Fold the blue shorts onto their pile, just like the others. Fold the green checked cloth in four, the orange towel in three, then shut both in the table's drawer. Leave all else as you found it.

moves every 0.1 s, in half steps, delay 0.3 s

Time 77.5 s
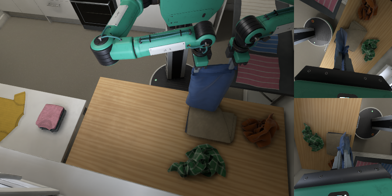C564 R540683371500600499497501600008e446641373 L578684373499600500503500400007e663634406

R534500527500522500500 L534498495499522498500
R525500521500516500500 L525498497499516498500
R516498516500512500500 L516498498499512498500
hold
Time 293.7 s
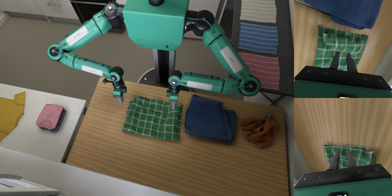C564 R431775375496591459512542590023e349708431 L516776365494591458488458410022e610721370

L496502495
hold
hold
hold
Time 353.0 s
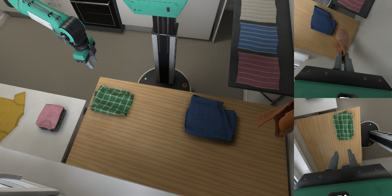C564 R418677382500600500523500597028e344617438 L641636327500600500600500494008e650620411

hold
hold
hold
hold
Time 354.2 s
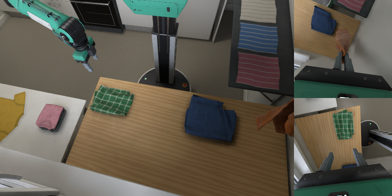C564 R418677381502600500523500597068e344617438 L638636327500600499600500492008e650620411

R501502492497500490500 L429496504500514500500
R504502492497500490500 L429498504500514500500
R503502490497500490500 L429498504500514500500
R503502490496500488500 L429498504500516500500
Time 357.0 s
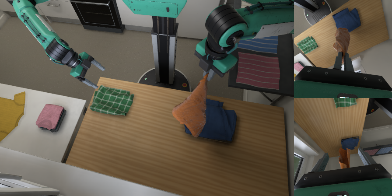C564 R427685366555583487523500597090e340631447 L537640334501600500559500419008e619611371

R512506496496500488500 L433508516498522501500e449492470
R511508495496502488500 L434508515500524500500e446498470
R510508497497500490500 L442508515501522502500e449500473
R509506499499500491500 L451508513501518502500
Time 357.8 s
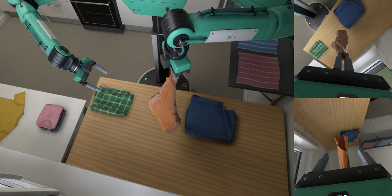C564 R430688363567572484523500597090e341635448 L510644339501600500532500405008e600606360

hold
hold
hold
hold
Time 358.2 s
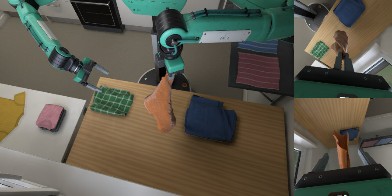C564 R431689363569571484523500597090e341636448 L508644340501600500528500404008e597606358

hold
hold
hold
R505496504 L505498504
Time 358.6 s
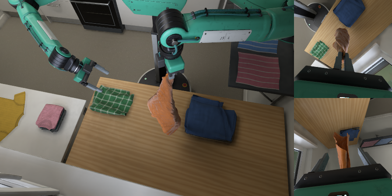C564 R431689363569571484523500597090e341636448 L508644340501600500528500404008e597606358

L507500503
R504498502
hold
hold
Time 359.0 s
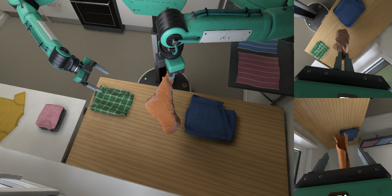C564 R431688363569571484523500597090e341636448 L508644340501600500529500404008e597606358

hold
hold
hold
hold
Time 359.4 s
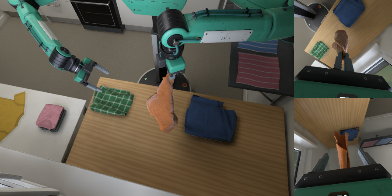C564 R431688363569571484523500597090e341636448 L508644340501600500529500404008e598606358

hold
hold
hold
hold
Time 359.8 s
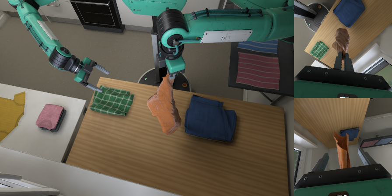C564 R431688363569571484523500597090e341636448 L508644340501600500529500404008e598606358

hold
hold
hold
hold
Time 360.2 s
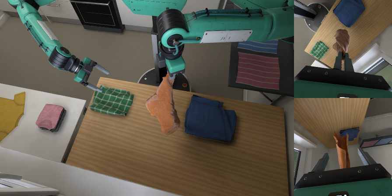C564 R431688363569571484523500597090e341636448 L508644340501600500529500404008e597606358

hold
hold
hold
hold
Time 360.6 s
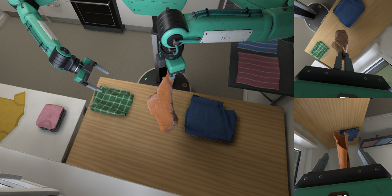C564 R431688363569571484523500597090e341636448 L508644340501600500529500404008e597606358

hold
hold
hold
hold
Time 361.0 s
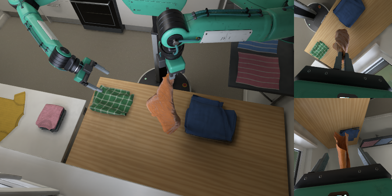C564 R431688363569571484523500597090e341636448 L508644340501600500529500404008e597606358

hold
hold
hold
hold
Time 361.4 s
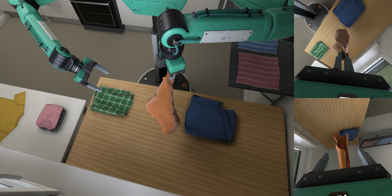C564 R431688363569571484523500597090e341636448 L508644340501600500529500404008e597606358

hold
hold
hold
hold
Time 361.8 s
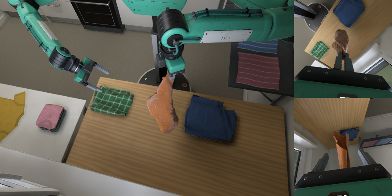C564 R431688363569571484523500597090e341636448 L508644340501600500529500404008e597606358

hold
hold
hold
hold
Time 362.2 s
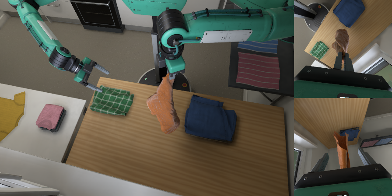C564 R431688363569571484523500597090e341636448 L508644340501600500529500404008e597606358

hold
hold
hold
hold
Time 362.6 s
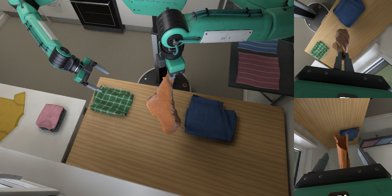C564 R431688363569571484523500597090e341636448 L508644340501600500529500404008e597606358

hold
hold
hold
hold
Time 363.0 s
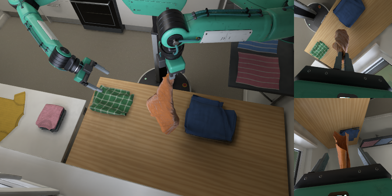C564 R431688363569571484523500597090e341636448 L508644340501600500529500404008e597606358

hold
hold
hold
hold
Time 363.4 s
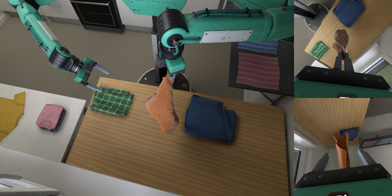C564 R431688363569571484523500597090e341636448 L508644340501600500529500404008e597606358

hold
hold
hold
hold
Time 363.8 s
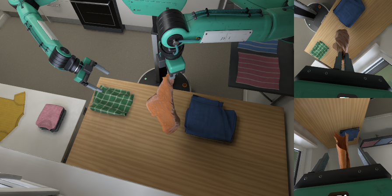C564 R431688363569571484523500597090e341636448 L508644340501600500529500404008e597606358

hold
hold
hold
hold
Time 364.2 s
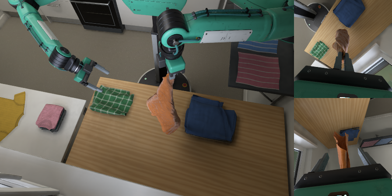C564 R431688363569571484523500597090e341636448 L508644340501600500529500404008e597606358

hold
hold
hold
hold
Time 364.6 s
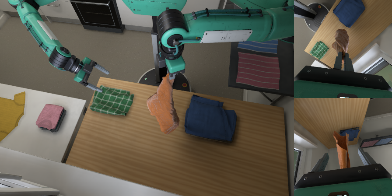C564 R431688363569571484523500597090e341636448 L508644340501600500529500404008e597606358

hold
hold
hold
hold
hold
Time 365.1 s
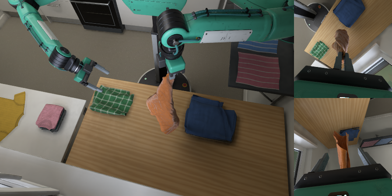C564 R431688363569571484523500597090e341636448 L508644340501600500529500404008e597606358

hold
hold
hold
hold
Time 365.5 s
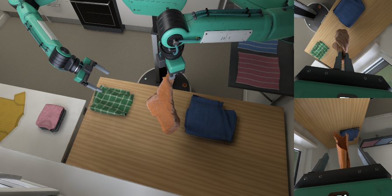C564 R431688363569571484523500597090e341636448 L508644340501600500529500404008e597606358

hold
hold
hold
hold
hold
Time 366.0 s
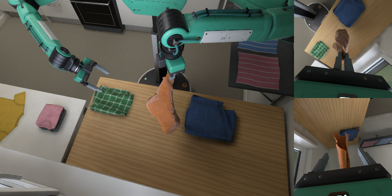C564 R431688363569571484523500597090e341636448 L508644340501600500529500404008e597606358

hold
hold
hold
R507508500499498498470
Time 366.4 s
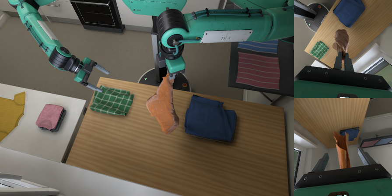C564 R431688363569571484523500597090e341636448 L508644340501600500529500404008e597606358

R512522496499496496500
R519536492499494491500
R523546488497494490500
R528554487497492490500
R531556488497492490500
R533556488496492488500e524546468
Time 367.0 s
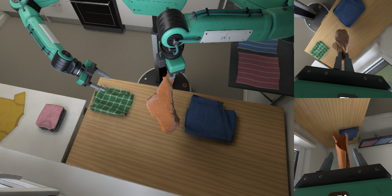C564 R433693362572568485521500598061e342639446 L508644340501600500529500404008e597606358

R536556492498490487500e527546466
R539556492499490488500
R540554491499490488500
R542552490497490490500
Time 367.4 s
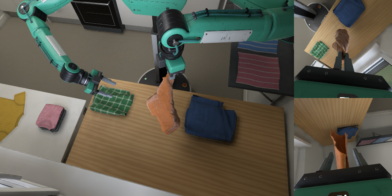C564 R439705359578562488515500599060e346649440 L508644340501600500529500404008e597606358

R542552490497490490500
R543550491499490488500
R544550493499490488500e545552470
R547548493499492488500e547548469
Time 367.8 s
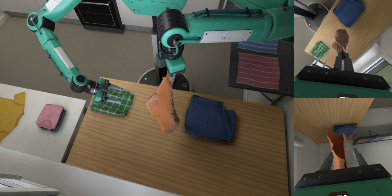C564 R447717356584555495507500600060e353659434 L508644340501600500529500404008e597606358

R549548497499490488500e551548471
R552546497500490490500e555548470
R552542497500490490500e556544472
R553542499500490490500e558542471
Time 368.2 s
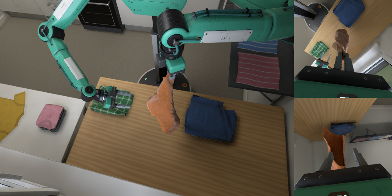C564 R457727354588547500500500600060e361670429 L508644340501600500529500404008e597606358

R553540501500490490500
R551536503500492493500
R546528502501494494500
R534520503501494494500
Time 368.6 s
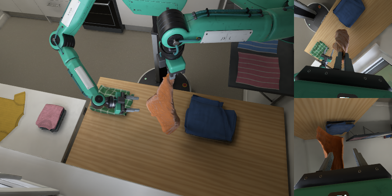C564 R467737353592539508492500600060e373680423 L508644340501600500529500404008e598606358

R524514502
hold
hold
hold
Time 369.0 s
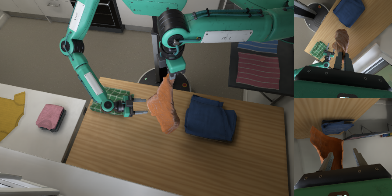C564 R477744353593534513486500599060e383686420 L509644340501600500529500404008e598606358

R500498503
hold
R501498502500498500500
R504500502
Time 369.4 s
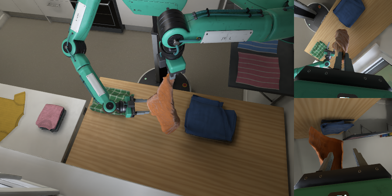C564 R478745353593534513486500599060e384687420 L509644340501600500529500404008e598606358

R510500503
R517502507
R526502509
R533504508e517504490
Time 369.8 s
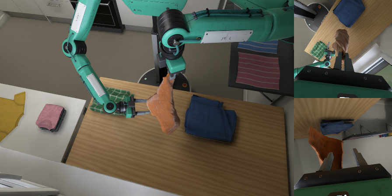C564 R479745353593534514485500599060e385687419 L509644340501600500529500404008e598606358

R536504506e521504488
R536504506e522506489
R536504506e523508494
R537504508e524508492
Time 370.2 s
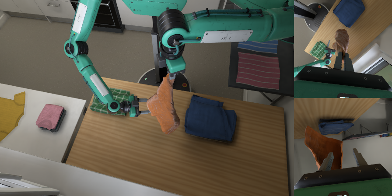C564 R485746355593534514485500599060e387688419 L509644340501600500529500404008e598606358

R536504509e524508492
R533504508e523508494
R530504508e520508493
R525504507e518506494
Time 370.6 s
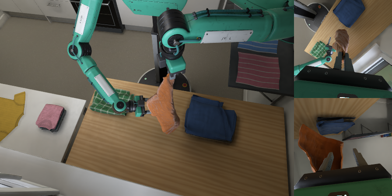C564 R492747355593534514485500599060e391690417 L509644340501600500529500404008e598606358

R519502506e515504497
R512500503e510500497
hold
hold
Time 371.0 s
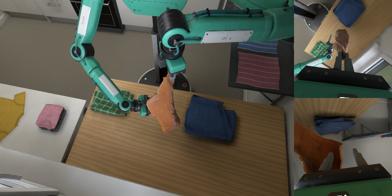C564 R498748356593534514485500599060e394691416 L509644340501600500529500404008e598606358

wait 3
R497498502
hold
R497498502
hold
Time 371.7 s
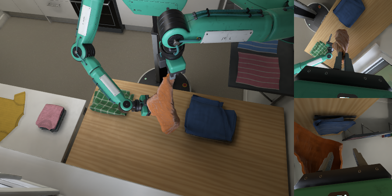C564 R499749357593534514485500599060e395691416 L509644340501600500529500404008e598606358

hold
R500498503500502500460
R500498503500502500460
R500498503500500500460
R500496503500500500465
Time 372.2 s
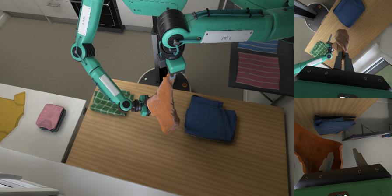C564 R499749357593534514485500599060e395691416 L509644340501600500529500404008e598606358

hold
hold
hold
hold
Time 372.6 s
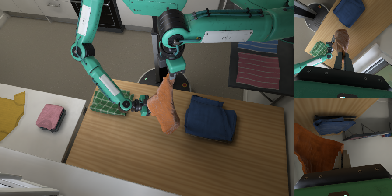C564 R499748357593534513486500599003e395691416 L509644340501600500529500404008e598606358

hold
hold
hold
hold
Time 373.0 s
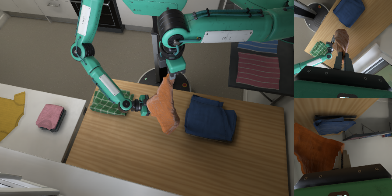C564 R499748357593534513486500599003e395691416 L509644340501600500529500404008e598606358

hold
B504493500
B512480500
B519467501
B522462501
R486502498499500498500 B520466500
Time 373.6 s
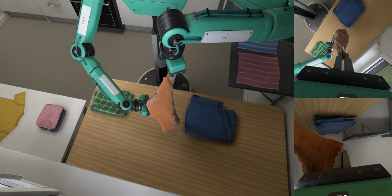C564 R499748356593535513486500599003e394691416 L509644340500600500528500404008e597606358

B513478500
L519494509
hold
R519494509
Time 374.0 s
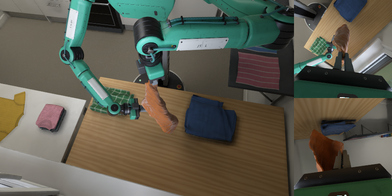C564 R481749351593534514486500599003e378691411 L490645334501600500529500404008e580606353

hold
hold
hold
hold
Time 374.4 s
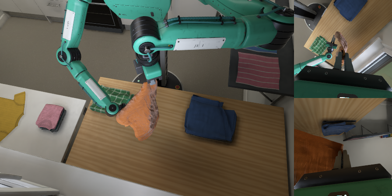C564 R482748352593535514485501599003e376692410 L492644335500600500529500404008e580606353

hold
hold
hold
hold
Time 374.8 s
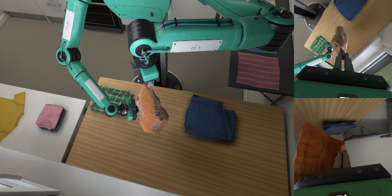C564 R480749350593534513486500599003e376692410 L489645334501600500529500404008e579606353

hold
hold
hold
hold
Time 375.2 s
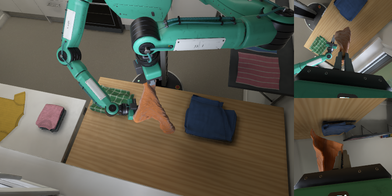C564 R481748351593534514485500599003e376692410 L491644334500600500529500404008e579606353

hold
hold
hold
hold
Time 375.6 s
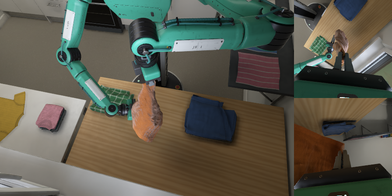C564 R481748351593534514485500599003e376692410 L490644334501600500529500404008e579606353

hold
hold
hold
hold
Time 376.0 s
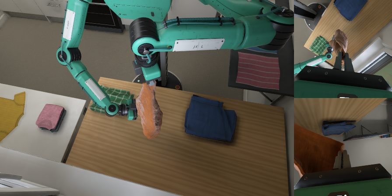C564 R481748351593534514485500599003e376692410 L490644334501600500529500404008e579606353

hold
hold
hold
hold
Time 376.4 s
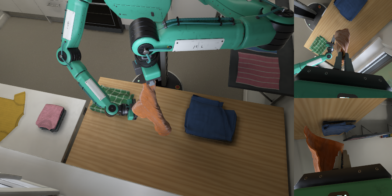C564 R481748351593534514485500599003e376692410 L490644334501600500529500404008e579606353

hold
hold
hold
hold
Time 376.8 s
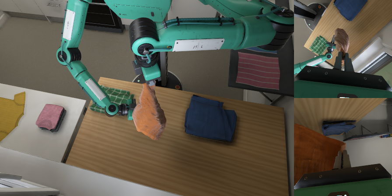C564 R481748351593534514485500599003e376692410 L490644334501600500529500404008e579606353

hold
hold
hold
hold
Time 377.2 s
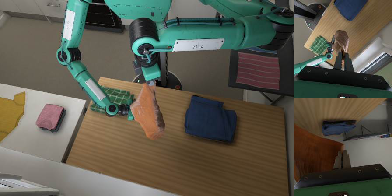C564 R481748351593534514485500599003e376692410 L490644334501600500529500404008e579606353

hold
hold
hold
hold
